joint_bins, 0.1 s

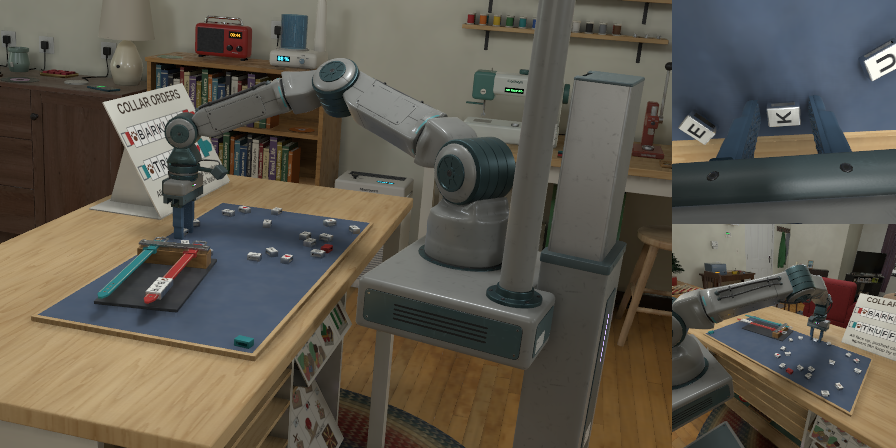R joints 26 73 50 63 -54 67 -170, 701 -43 22, -1 -1 -100, -22 98 -1, 42. Torso joints 517. Camera -403 1466 601, 42 -86 -28, -89 -45 6

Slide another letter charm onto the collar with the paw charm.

128 128 128 128 128 128 128 46 128
